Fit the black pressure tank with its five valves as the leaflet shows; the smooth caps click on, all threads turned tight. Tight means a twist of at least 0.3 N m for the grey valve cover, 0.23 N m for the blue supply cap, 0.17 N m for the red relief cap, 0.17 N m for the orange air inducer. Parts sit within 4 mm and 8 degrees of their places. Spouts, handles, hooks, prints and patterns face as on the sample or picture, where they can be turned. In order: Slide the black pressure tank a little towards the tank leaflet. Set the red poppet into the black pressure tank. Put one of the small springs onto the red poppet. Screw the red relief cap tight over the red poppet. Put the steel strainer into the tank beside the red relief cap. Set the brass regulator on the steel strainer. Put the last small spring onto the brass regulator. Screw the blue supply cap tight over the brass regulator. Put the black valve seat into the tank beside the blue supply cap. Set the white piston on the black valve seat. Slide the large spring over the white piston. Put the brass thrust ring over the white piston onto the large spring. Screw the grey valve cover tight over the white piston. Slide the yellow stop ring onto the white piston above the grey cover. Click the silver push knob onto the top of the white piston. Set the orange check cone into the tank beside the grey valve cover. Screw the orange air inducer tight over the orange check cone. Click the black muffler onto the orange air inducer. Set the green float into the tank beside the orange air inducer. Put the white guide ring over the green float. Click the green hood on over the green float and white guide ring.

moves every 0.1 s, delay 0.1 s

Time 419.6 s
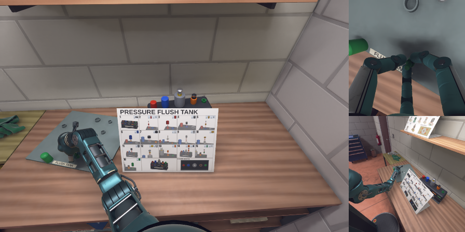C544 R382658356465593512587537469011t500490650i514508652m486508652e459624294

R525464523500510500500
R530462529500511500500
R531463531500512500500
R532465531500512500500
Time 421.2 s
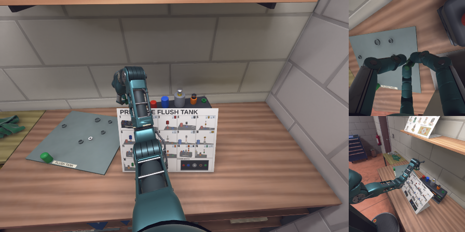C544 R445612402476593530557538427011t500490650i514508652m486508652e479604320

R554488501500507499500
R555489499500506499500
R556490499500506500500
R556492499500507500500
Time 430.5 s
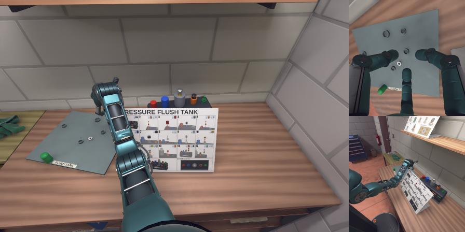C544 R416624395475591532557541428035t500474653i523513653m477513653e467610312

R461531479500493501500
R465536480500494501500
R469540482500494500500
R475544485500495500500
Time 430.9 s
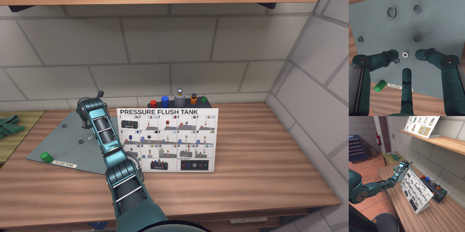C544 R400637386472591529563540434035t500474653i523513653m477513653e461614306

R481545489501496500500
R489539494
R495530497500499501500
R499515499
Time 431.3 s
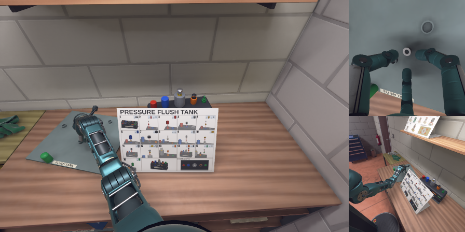C544 R391655381471592528567540438035t500474653i523513653m477513653e459617301

R500505500
hold
hold
hold
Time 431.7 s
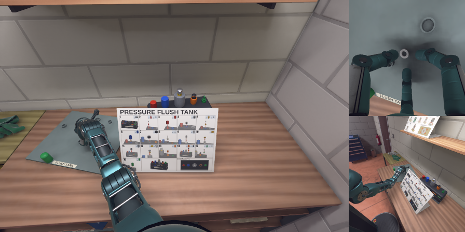C544 R390659381470591528567541438035t500474653i523513653m477513653e459617301

hold
R494503505
R489507510
R488509510
R491509508
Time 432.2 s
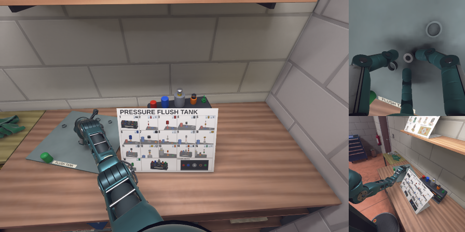C544 R388661384470591528567541438035t500474653i523513653m477513653e457613304

R495506504
hold
hold
hold
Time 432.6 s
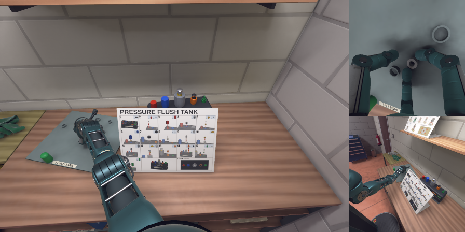C544 R386663385470591528567541438035t500474653i522513652m478513652e454607307

hold
hold
R500501500
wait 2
R500502500t500506500i495497500m505497500
R500503500500501500500t500512500i490494500m510495500
Rt500511500i490494500m510494500
Rt500504498i496497498m505497498
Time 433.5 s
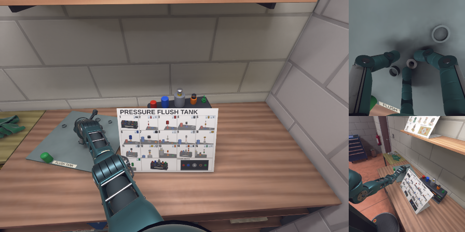C544 R386663386470591528567541438025t500480653i518510652m482510652e454607307

R500502500500499499500t500503497i493496496m507496496
Rt500504496i490494493m510494493
Ri490494495m509495495
R500501500t500502499m509495495
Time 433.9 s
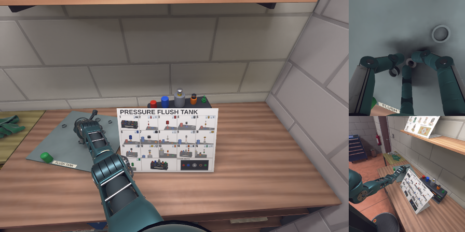C544 R386664385471591528567540438016t500487650i516509652m485509652e454606307

hold
R500499500
R500489500
R502476501i491495495
R508462503
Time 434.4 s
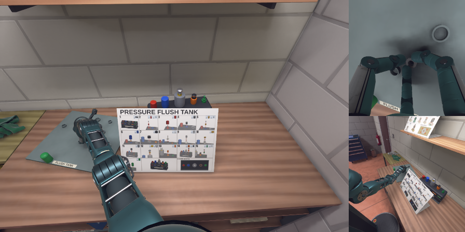C544 R386661385471591528567540438014t500489649i516509652m485509651e454607306

R516454506500501500500
R525453509500503500500
R532457511500504500500
R537461513500504500500
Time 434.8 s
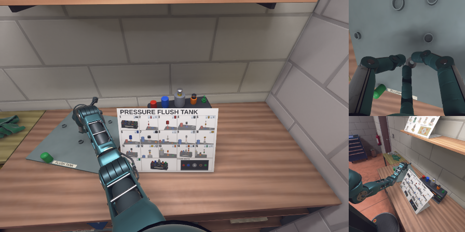C544 R394643388471591529565541436014t500489649i516509651m485509651e457610306

R539463514500504500500
R541466515499504500500
R543468515499505500500
R544469515500505500500
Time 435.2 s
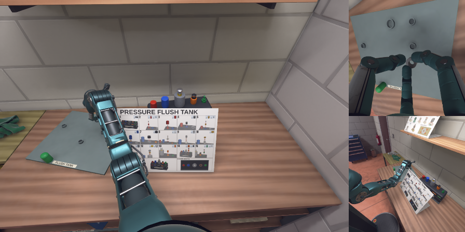C544 R411627394473591530561541432014t500489649i516509651m485509651e464610311

R544471514500505500500
R545473514500505499500
R546474514500506499500
R547475514500506500500
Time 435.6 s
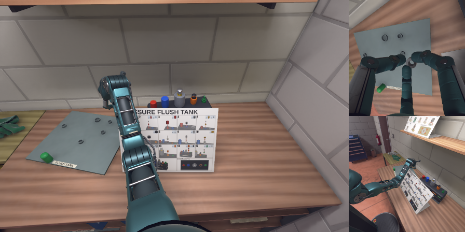C544 R430615400475591532556541428014t500489649i516509651m485509651e472607316

R548477514500506500500
R549479513500506500500
R550480513500506500500
R551482513500507500500
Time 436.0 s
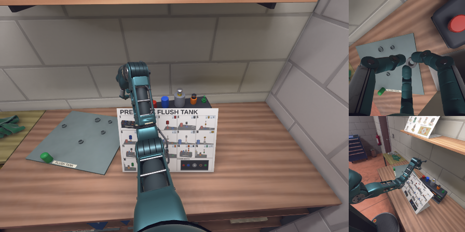C544 R450606405478591535549541423014t500489649i516509651m485509651e481603321

R552485513500507499500
R552488512500506500500
R552489511500506500500
R553492511500507500500
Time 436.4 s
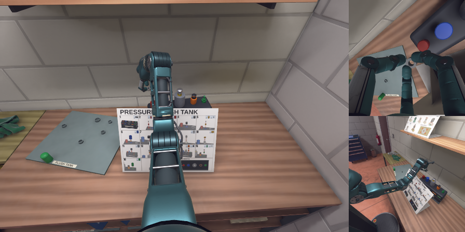C544 R472600410481591537542541419014t500489649i516509651m485509651e492599325

R554494511500507500500
R555498510500507500500
R554499509500507500500
R554502509500507499500
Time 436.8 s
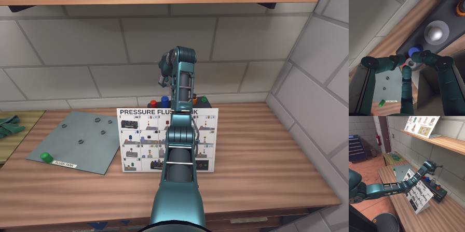C544 R495598414485591538533541415014t500489649i516509651m485509651e504595327

R554504508500506499500
R553507508500506500500
R553510507500506500500
R552515507500506500500
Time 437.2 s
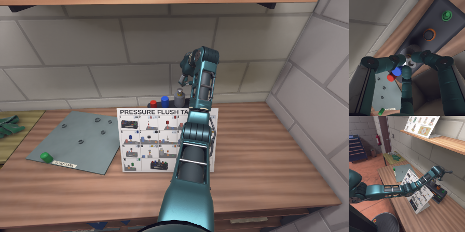C544 R518600418489591539526541412014t500489649i516509651m485509651e516592326

R550519506501506500500
R544527505501505500500
R536534504500504499500
R522534503
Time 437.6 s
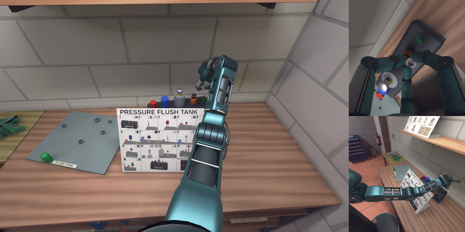C544 R540612420492591540518541410014t500489649i516509651m485509651e526590324

R511527502
R503515501
R500505500
hold
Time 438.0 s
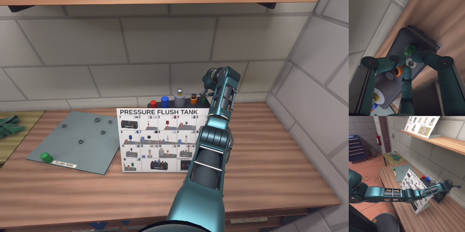C544 R543619420492591540518541410014t500489649i516509651m485509651e528592322

hold
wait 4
R500499500
hold
hold
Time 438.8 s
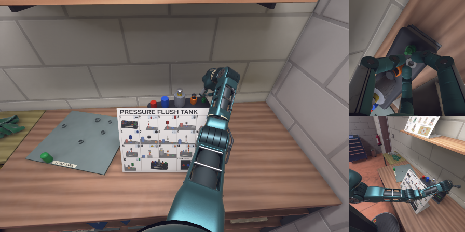C544 R543619420492591540518541410014t500489649i516509651m485509651e527592323

hold
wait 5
R498503508
R496507516
R496510514
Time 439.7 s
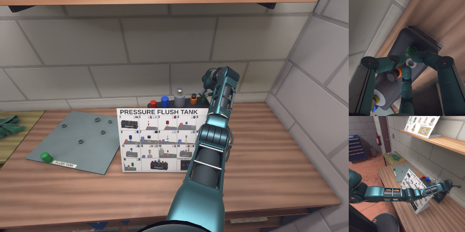C544 R542620423492591540518540410014t500489649i516509651m485509651e527591323

R498512507
R499513503
R500513501
R500509500
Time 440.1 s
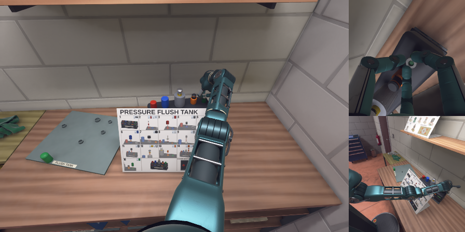C544 R541625426492591540518540410014t500489649i516509651m485509651e527586325

hold
R500500500
hold
hold
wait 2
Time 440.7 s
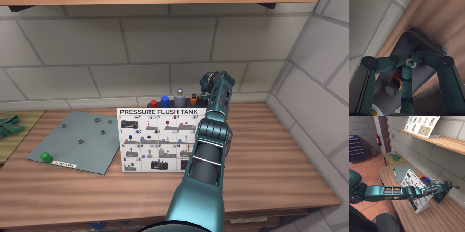C544 R541627426492591540518541410014t500489649i516509651m485509651e527587325

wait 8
Ri492495496m508495496
R500500500500501500500t500493502i498499498m502499498
Rt500484503i507504500m492505500
Rt500480503i512507501m487507501
R500500500500501500500i512507502m487508502
Rm492505501
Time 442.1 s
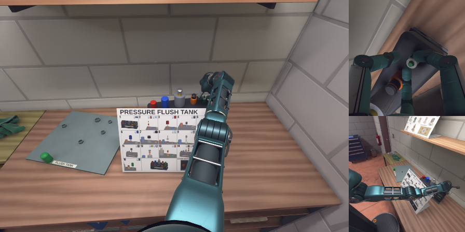C544 R541627426493591540517541410033t500474652i521512651m479512651e526587325

Ri503502500m497502500
R500498500
R500487500
R498474500
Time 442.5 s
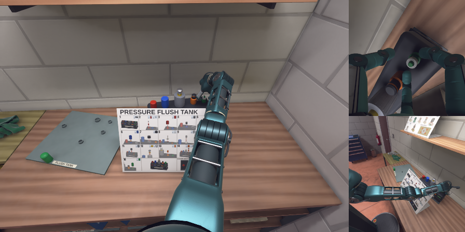C544 R541627426493591540516541410049t500468652i528516652m472516652e526587325

R489463498501499500500
R477458496501498500500
R465460494501496501500
R457466493501494501500
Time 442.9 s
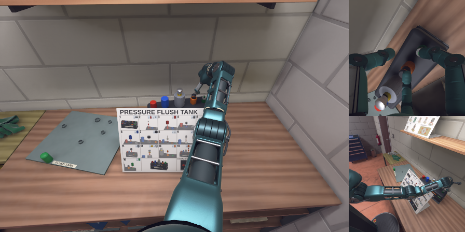C544 R537613425492591541518542411049t500468652i528516652m472516652e524587326

R452473493501493500500
R450476493501493500500
R448480492502492501500
R447485491502492501500
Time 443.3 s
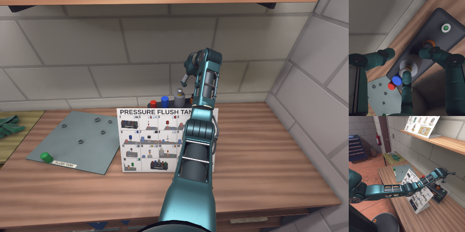C544 R517600422488590542525543414049t500468652i528516652m472516652e516589327

R446491491501492501500
R445495492501491501500
R444501492502491501500
R445507492502491501500
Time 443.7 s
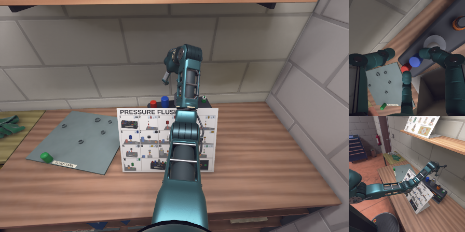C544 R494595419482589542535546418049t500468652i528516652m472516652e506592328

R446512492501492501500
R448515492501492501500
R450520492501492502500
R454524493501493502500
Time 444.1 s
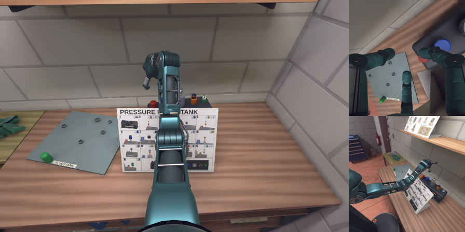C544 R471600416476588542544548424049t500468652i528516652m472516652e495598326

R467525495501495501500
R481522497501497500500
R492514499
hold
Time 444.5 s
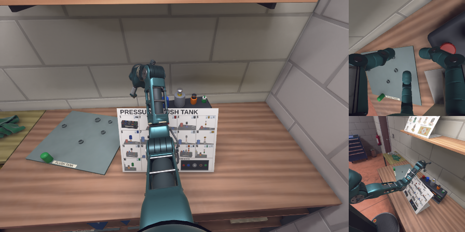C544 R457610414472587541549550429049t500468652i528516652m472516652e489604322

hold
hold
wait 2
B500500505
B500500518
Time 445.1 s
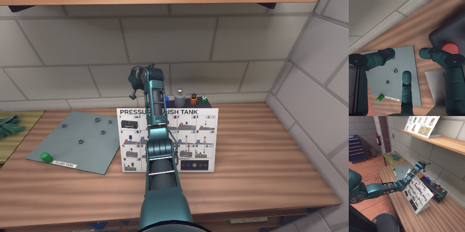C544 R456611414472587541549550429049t500468652i528516652m472516652e488605322

R499500499500499500500 B500500536
R497500499 B500500552
B500500562
B500500563
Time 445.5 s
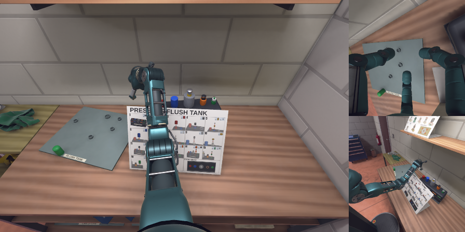C544 R456611413471587541550550429049t500468652i529516652m472516652e488605322

B500500556
B500500543
B500500526
hold
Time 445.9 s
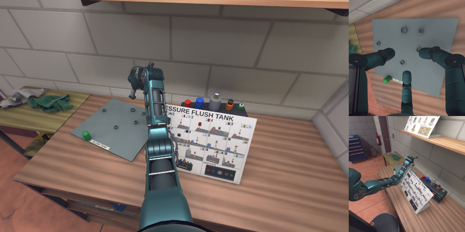C544 R456611413472587541550550429049t500468652i529516652m472516652e489605322

R503500501
hold
hold
hold
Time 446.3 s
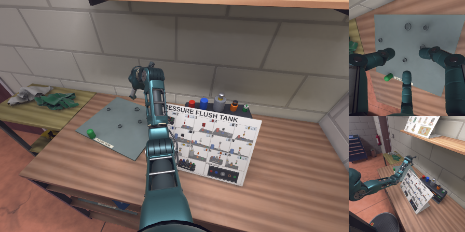C544 R456611414471587541550550429049t500468652i529516652m472516652e488605322

hold
R495495498
R489493495500499500500
R478499490500497500500
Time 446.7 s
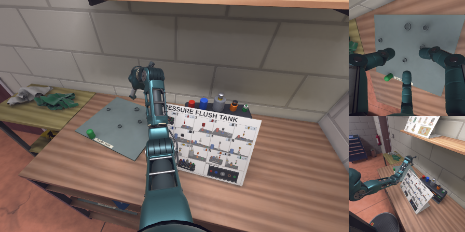C544 R455610413471587541550550429049t500468652i529516652m472516652e488604322

R468510486500496500500
R461519483500496500500
R458523482500495500500
R458525482500495500500
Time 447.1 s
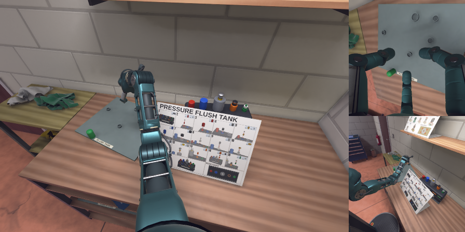C544 R443613408469587540553550432049t500468652i529516652m472516652e482608319

R459524482500495500500
R459524482500495500500
R458525481500495500500
R457525482500495500500
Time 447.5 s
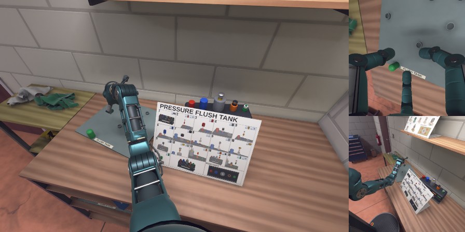C544 R425624401467587537558550436049t500468652i529516652m472516652e475613313

R458525482500495500500
R458524482500495501500
R459524482500495501500
R460526482500495500500
